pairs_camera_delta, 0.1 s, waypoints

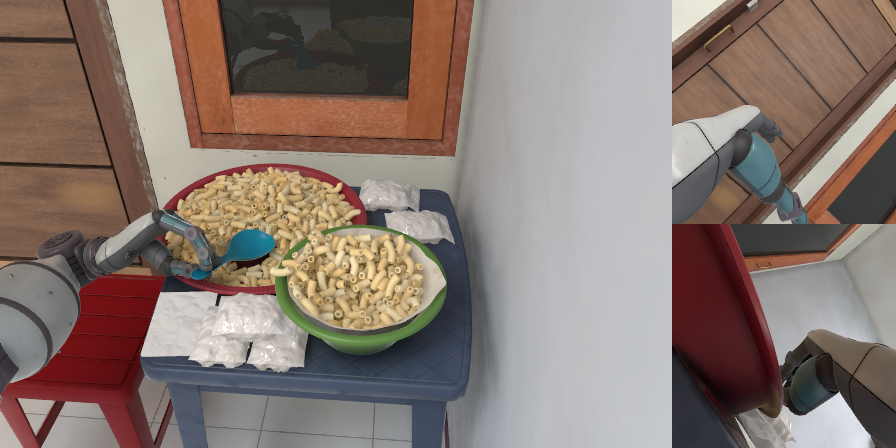R -212 64 937, 86 47 -18, 39 -85 -35, 0, tips 23 45 153, 34 67 154, 11 64 154. L -819 -159 975, 90 -26 34, 41 75 -52, 119, tips 21 14 152, 30 -130 154, 6 -130 154. Camera 1351, -2 -79 -61

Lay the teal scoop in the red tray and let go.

R: position x=+0 y=+0 z=+1 rotation rx=-0.2 ry=-0.2 rz=+0.3 grip=+3 thumb thumb_x=+0 thumb_y=-1 thumb_z=+0 index index_x=+0 index_y=+1 index_z=+0 middle middle_x=+0 middle_y=+1 middle_z=+0 | L: position x=+0 y=+0 z=+0
